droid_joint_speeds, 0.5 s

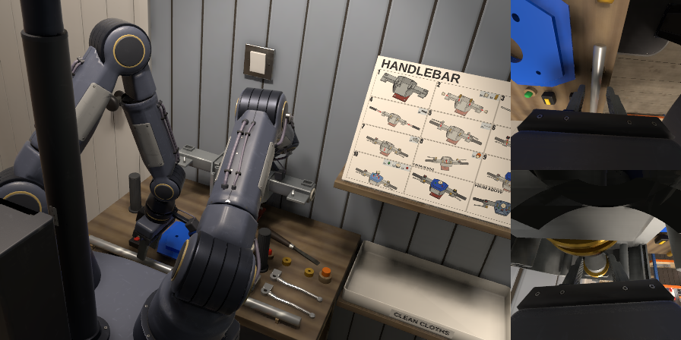R joints -20 68 -25 61 60 58 62, 638 48 142, 10 72 -69, -99 1 -14, 47. L joints -42 51 -15 126 -40 30 -20, 309 100 57, 0 26 -96, -100 1 0, 40. Torso joints 560. Base. Camera -473 -458 850, 81 31 -50, 40 -91 9

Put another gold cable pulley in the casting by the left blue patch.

[0.00, 0.00, 0.00, 0.00, 0.00, 0.00, 0.00, 0.66, -0.01, 0.10, -0.03, -0.01, -0.03, -0.08, 0.04, 0.64, 0.000, 0.000, 0.000, 0.000]
